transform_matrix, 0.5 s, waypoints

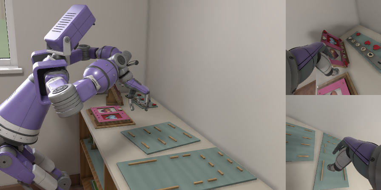R 401 -360 252, 0 0 -100, 94 -34 0, 27, tips 15 18 125, 15 76 126, 6 43 74, -10 40 66. L 530 345 175, 0 0 -100, 4 -100 0, 23, tips 15 -20 124, 15 -73 125, 6 -44 74, -10 -41 66. Base. Camera -13 -1449 661, 35 89 -29, 93 -35 4
right matrix: 0.337 0.941 -0.001 0.401 0.941 -0.337 -0.001 -0.360 -0.001 0.000 -1.000 0.252; gripper: 0.027; thumb: 0.015 0.018 0.125; index: 0.015 0.076 0.126; middle: 0.006 0.043 0.074; ring: -0.010 0.040 0.066
left matrix: 0.999 0.042 0.000 0.530 0.042 -0.999 -0.004 0.345 0.000 0.004 -1.000 0.175; gripper: 0.023; thumb: 0.015 -0.020 0.124; index: 0.015 -0.073 0.125; middle: 0.006 -0.044 0.074; ring: -0.010 -0.041 0.066
base: 0.000 0.000 0.000

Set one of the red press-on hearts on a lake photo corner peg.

right matrix: 0.337 0.941 -0.001 0.401 0.941 -0.337 -0.001 -0.360 -0.001 -0.001 -1.000 0.252
left matrix: 0.990 0.144 -0.003 0.539 0.144 -0.990 0.001 0.372 -0.003 -0.001 -1.000 0.183; middle: 0.006 -0.044 0.073; ring: -0.010 -0.041 0.065
